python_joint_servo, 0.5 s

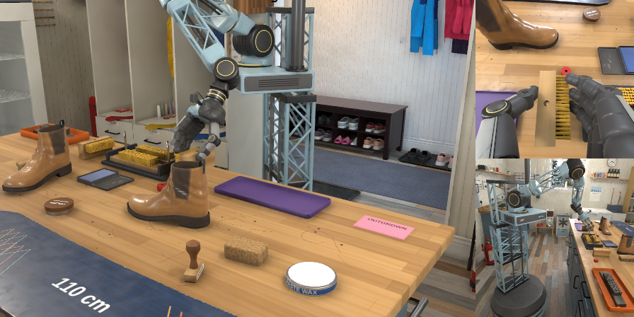R joints -24 58 54 116 58 -55 28, 439 638 101, 50 40 -76, 61 -79 -2, 52, tips 0 -40 176, 30 28 178, 0 35 178, -30 36 178. Torso joints 635. Base. Camera 648 2029 530, -23 -92 -31, -97 25 -1
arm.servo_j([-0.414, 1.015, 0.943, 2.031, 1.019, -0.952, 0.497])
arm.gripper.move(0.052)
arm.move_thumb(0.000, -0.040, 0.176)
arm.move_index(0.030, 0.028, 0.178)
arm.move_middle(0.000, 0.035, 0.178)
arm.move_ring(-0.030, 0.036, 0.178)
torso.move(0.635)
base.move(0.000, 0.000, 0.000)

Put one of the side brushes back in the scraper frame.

arm.servo_j([-0.215, 0.830, 1.000, 2.146, 1.097, -0.824, 0.396])
arm.gripper.move(0.037)
arm.move_thumb(0.000, -0.025, 0.173)
arm.move_index(0.030, 0.018, 0.175)
arm.move_middle(0.000, 0.028, 0.176)
arm.move_ring(-0.030, 0.027, 0.176)
